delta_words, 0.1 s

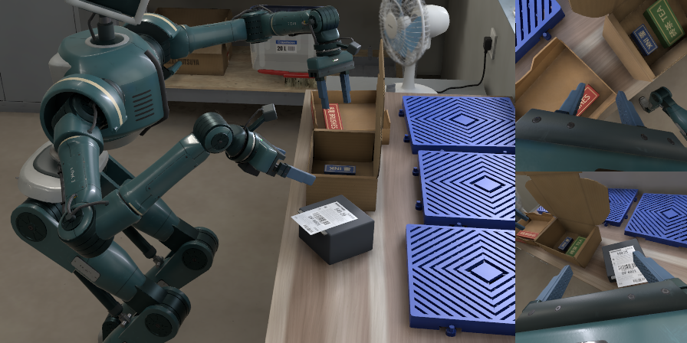R 60 769 1365, 73 57 38, 47 0 -88, 110. L 187 831 1808, 16 95 -26, -85 0 -53, 57. Base. Camera 948, -1 50 87, 100 2 0

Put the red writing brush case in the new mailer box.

L right 1 away 32 cw 9 B500500500
